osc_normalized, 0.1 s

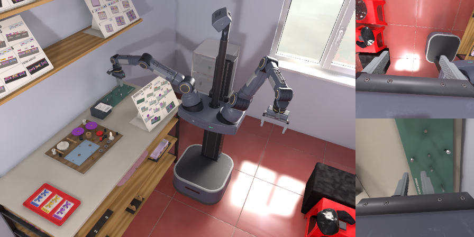R 91 -791 130, 1 8 -100, -15 -99 -8, 26. L 342 463 407, 0 0 -100, 0 -100 0, 110. Base. Camera 1660 501 1441, -69 -33 -64, -46 89 4

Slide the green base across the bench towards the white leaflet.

[-0.049, -0.066, -0.065, -0.028, 0.003, -0.003, 0.53, -0.002, -0.002, 0.001, 0.000, 0.000, 0.000, -1.00, 0.000, 0.000, 0.000]
